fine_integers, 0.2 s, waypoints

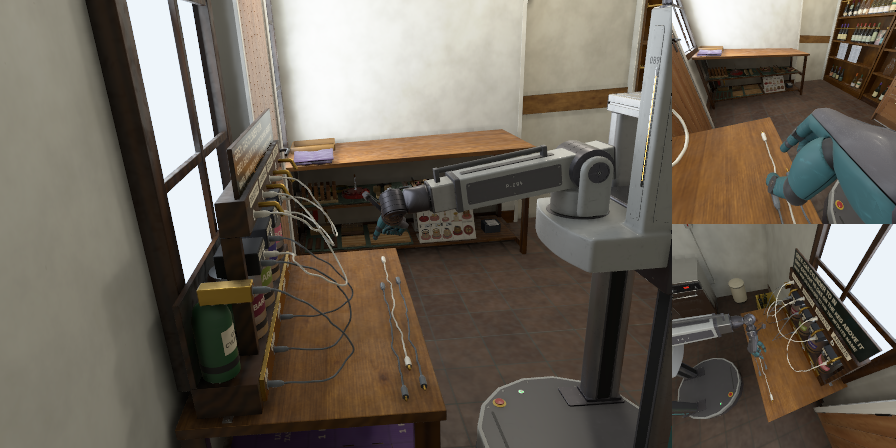R 595 -151 210, 44 -39 -81, -64 -77 3, 16, tips 15 23 122, 15 72 123, 6 37 87, -9 32 78, -18 32 70. Base. Camera 699 1330 798, 2 -94 -34, -100 1 -8
59516,-15111,21000,26310,-9325,8296,1648,1533,2284,12208,1527,7210,12305,617,3654,8668,-853,3187,7838,-1760,3191,6969,0,0,0

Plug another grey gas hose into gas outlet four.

58535,-14226,15818,25807,-10444,7888,1392,1540,2381,12206,1527,7010,12305,604,3636,8682,-890,3089,7713,-1745,3213,7034,7,-8,0
